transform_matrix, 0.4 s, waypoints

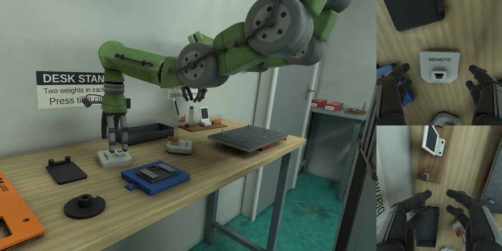R 572 -349 161, -1 0 -100, -99 14 1, 28, tips 18 -22 146, 18 22 147, -18 22 147, -18 -22 147. L 598 134 66, 0 0 -100, 82 -57 0, 118, tips 18 67 146, 18 -66 147, -18 -66 147, -18 66 147. Base. Camera 53 697 318, 44 -86 -24, -88 -47 7
right matrix: -0.138 -0.990 -0.010 0.572 -0.990 0.138 0.003 -0.349 -0.002 0.011 -1.000 0.161; gripper: 0.028; thumb: 0.018 -0.022 0.146; index: 0.018 0.022 0.147; middle: -0.018 0.022 0.147; ring: -0.018 -0.022 0.147
left matrix: 0.569 0.823 0.001 0.598 0.823 -0.569 0.003 0.134 0.003 -0.001 -1.000 0.066; gripper: 0.118; thumb: 0.018 0.067 0.146; index: 0.018 -0.066 0.147; middle: -0.018 -0.066 0.147; ring: -0.018 0.066 0.147
base: 0.000 0.000 0.000

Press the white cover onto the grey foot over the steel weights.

right matrix: -0.387 -0.922 0.000 0.612 -0.922 0.387 0.002 -0.384 -0.001 0.001 -1.000 0.148
left matrix: 0.569 0.822 0.000 0.598 0.822 -0.569 0.002 0.134 0.001 -0.001 -1.000 0.066; thumb: 0.018 0.067 0.147; index: 0.018 -0.067 0.147; middle: -0.018 -0.067 0.147; ring: -0.018 0.067 0.147
